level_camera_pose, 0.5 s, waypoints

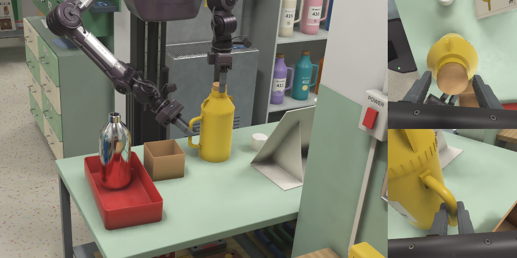R 34 812 1681, 79 54 -30, -35 0 -94, 13. L 121 653 1724, 0 100 0, 19 0 -98, 66. Base. Camera 924, 2 43 90, 100 -5 0
R509703670579554470465500406013 L530663681500600500519500402066 B500500500

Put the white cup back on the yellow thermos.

R508703670579554470465500406000 L543655687500600500519500402078
